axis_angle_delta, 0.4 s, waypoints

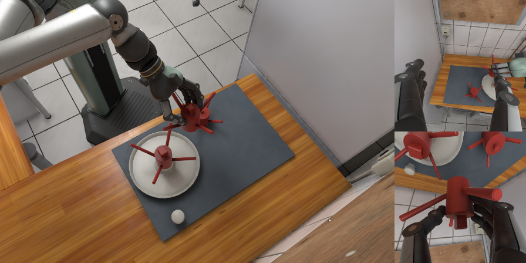R 581 -292 1143, 62 -1 -78, 2 100 1, 48, tips 0 -35 145, 23 24 146, 0 31 146, -23 27 146. L 526 -15 1313, 79 -44 -42, -49 -87 -1, 126, tips 0 76 145, 23 -74 147, 0 -74 147, -23 -74 147. Base. Camera 757 -650 1846, -16 40 -90, 89 45 4

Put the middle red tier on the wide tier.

right position: -4.0 -8.0 -2.9; rotation: -0.03 0.03 -1.00 8.4; gripper: 3.4; thumb: 0.0 1.5 -0.3; index: 0.0 -0.7 -0.2; middle: 0.0 -0.9 -0.1; ring: 0.0 -0.8 -0.1
left position: 0.0 0.0 0.0; rotation: 0.43 -0.77 0.47 0.1
base: 0.0 0.0 0.0
